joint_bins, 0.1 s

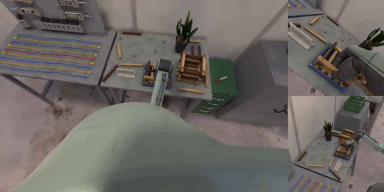R joints 25 13 98 7 -82 -9, 595 -195 92, -10 5 -99, 96 -25 -11, 16, tips 21 40 149, 29 76 148, 4 74 145, -14 48 79. Torso joints 779. Base. Camera 91 -12 878, 43 -8 -90, -19 -98 0

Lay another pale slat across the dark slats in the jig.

128 129 130 128 124 128 39 128 127 128 128 129 128 128 129 128 128 128 128 128 128 128 128
